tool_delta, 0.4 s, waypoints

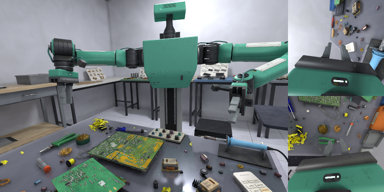R -319 127 562, -2 99 -17, -17 -17 -97, 26. L 276 172 442, -60 35 -72, 23 94 26, 31. Base. Camera 333, -1 21 98, 100 5 0

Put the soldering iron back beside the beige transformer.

R500500500 L500500500500500500500 B500500593
